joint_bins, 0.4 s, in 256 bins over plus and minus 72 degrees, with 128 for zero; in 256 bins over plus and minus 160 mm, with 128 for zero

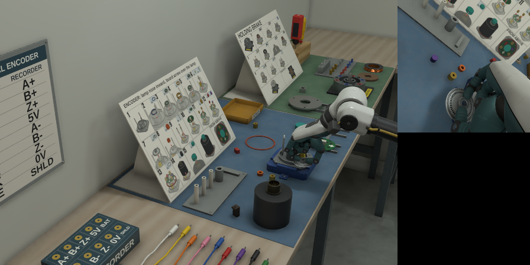R joints -2 32 110 27 -68 10, 440 -364 74, 0 0 -100, 100 2 0, 5, tips 18 32 106, 18 60 108, 7 43 65, -10 41 58, -22 41 53. Torso joints 453. Base. Camera 150 844 797, 40 -79 -46, -89 -46 0

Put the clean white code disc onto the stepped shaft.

141 130 119 115 117 153 6 128 128 128 128 128 128 128 129 128 127 129 127 128 128 128 128 128 128 128
